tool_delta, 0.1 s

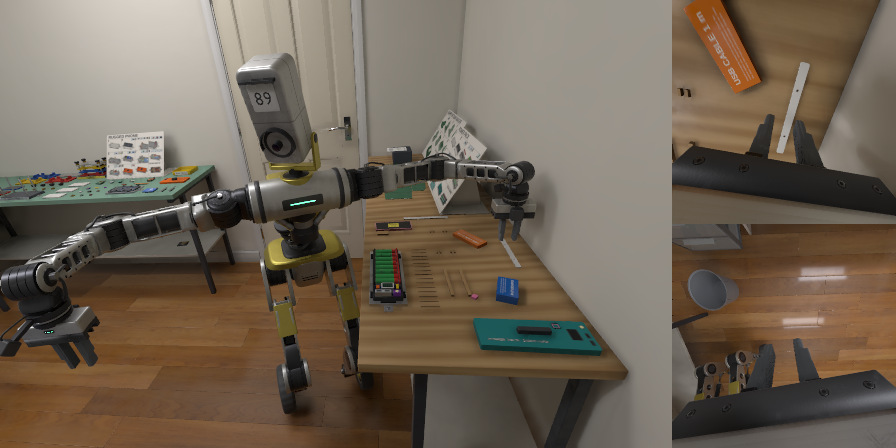R -582 520 472, 0 100 0, -100 0 -9, 27. L 495 554 889, 0 100 0, 99 0 -14, 28. Base. Camera 612, -4 46 89, 100 9 0

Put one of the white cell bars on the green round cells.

L497506524 B500500500
